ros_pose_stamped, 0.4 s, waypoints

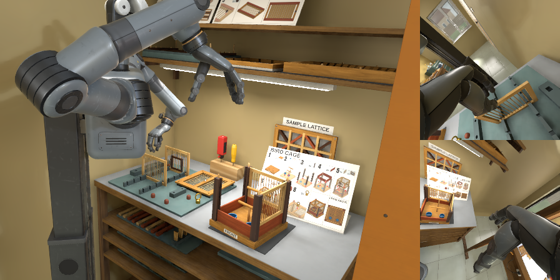R 300 -241 1441, 0 0 -100, 100 0 0, 96, tips 17 -13 122, 29 106 123, 6 107 125, -18 107 121. L 197 582 1026, -5 -5 -100, 77 64 -7, 17, tips 17 -30 123, 25 -64 125, 6 -63 124, -13 -40 67. Camera 94 -1092 1588, 22 93 -29, 98 -21 6
right_pose: {position: {x: 0.3003, y: -0.2407, z: 1.4409}, orientation: {x: -0.707, y: -0.707, z: 0.000, w: 0.000}}
right_gripper: {position: 0.0960}
right_thumb: {thumb_x: 0.0169, thumb_y: -0.0127, thumb_z: 0.1219}
right_index: {index_x: 0.0291, index_y: 0.1060, index_z: 0.1235}
right_middle: {middle_x: 0.0056, middle_y: 0.1070, middle_z: 0.1246}
right_ring: {ring_x: -0.0180, ring_y: 0.1068, ring_z: 0.1211}
left_pose: {position: {x: 0.1974, y: 0.5824, z: 1.0265}, orientation: {x: -0.423, y: -0.905, z: 0.032, w: 0.014}}
left_gripper: {position: 0.0167}
left_thumb: {thumb_x: 0.0168, thumb_y: -0.0304, thumb_z: 0.1230}
left_index: {index_x: 0.0250, index_y: -0.0639, index_z: 0.1251}
left_middle: {middle_x: 0.0056, middle_y: -0.0632, middle_z: 0.1244}
left_ring: {ring_x: -0.0131, ring_y: -0.0403, ring_z: 0.0669}

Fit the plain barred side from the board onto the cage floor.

right_pose: {position: {x: 0.3007, y: -0.2411, z: 1.4407}, orientation: {x: -0.707, y: -0.707, z: 0.000, w: 0.000}}
right_thumb: {thumb_x: 0.0168, thumb_y: -0.0127, thumb_z: 0.1219}
right_index: {index_x: 0.0291, index_y: 0.1059, index_z: 0.1235}
left_pose: {position: {x: 0.1966, y: 0.5828, z: 0.9838}, orientation: {x: -0.424, y: -0.905, z: 0.026, w: 0.013}}
left_gripper: {position: 0.0169}
left_thumb: {thumb_x: 0.0168, thumb_y: -0.0302, thumb_z: 0.1230}
left_index: {index_x: 0.0256, index_y: -0.0639, index_z: 0.1251}
left_ring: {ring_x: -0.0130, ring_y: -0.0402, ring_z: 0.0665}
